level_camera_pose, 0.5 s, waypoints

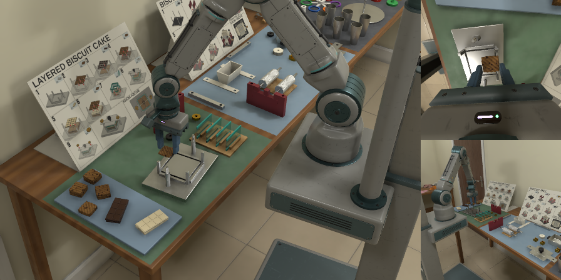R -110 1077 1256, 0 100 0, -89 0 45, 39. Base. Camera 1982, 1 64 77, 100 -1 0
R473769564500600500411500545039 B500500500

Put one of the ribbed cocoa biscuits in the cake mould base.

R475774564500600500410500544034
